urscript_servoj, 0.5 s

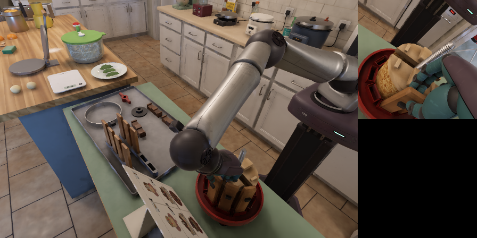R joints 25 74 57 52 -41 111 -156, 570 -39 1050, -3 0 -100, -100 8 3, 16, tips 15 32 124, 23 63 125, 6 63 125, -10 40 61, -22 40 54. Torso joints 831. Base. Camera 852 142 1536, -45 -60 -66, -82 58 4
servoj([0.4312, 1.2937, 0.9961, 0.9122, -0.7210, 1.9439, -2.7191])
rq_move(213)
set_thumb([0.015, 0.032, 0.124])
set_index([0.023, 0.063, 0.125])
set_middle([0.006, 0.063, 0.125])
set_ring([-0.010, 0.040, 0.061])
set_little([-0.022, 0.040, 0.054])
set_torso([0.831])
set_base([0.000, 0.000, 0.0000])

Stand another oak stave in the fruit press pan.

servoj([0.5307, 1.2456, 1.0005, 0.8385, -0.5684, 1.9702, -2.5201])
rq_move(210)
set_thumb([0.015, 0.031, 0.124])
set_middle([0.006, 0.062, 0.125])
set_ring([-0.010, 0.040, 0.066])
set_little([-0.021, 0.039, 0.060])
